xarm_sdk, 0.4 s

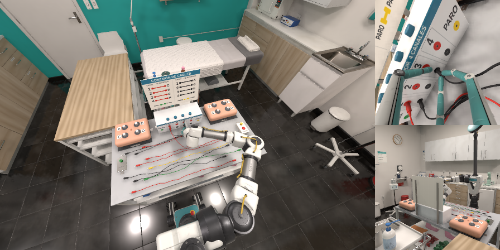R 722 -161 47, 80 -2 -60, -60 1 -80, 26, tips 0 -22 199, 9 15 201, -8 16 200. Base. Camera 147 -27 969, 53 -15 -84, -27 -96 0
arm.set_servo_cartesian([721.8, -161.2, 46.8, -126.8, 0.1, -91.2])
arm.set_gripper_position(124)
arm.move_thumb(0.0, -22.4, 199.3)
arm.move_index(9.1, 14.8, 200.7)
arm.move_middle(-7.5, 16.2, 200.4)
base.move(0.0, 0.0, 0.0)

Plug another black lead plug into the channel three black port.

arm.set_servo_cartesian([708.0, -162.6, 47.7, -126.3, 0.2, -91.5])
arm.set_gripper_position(122)
arm.move_thumb(0.0, -21.7, 199.3)
arm.move_index(10.2, 12.9, 200.5)
arm.move_middle(-9.0, 14.2, 200.2)
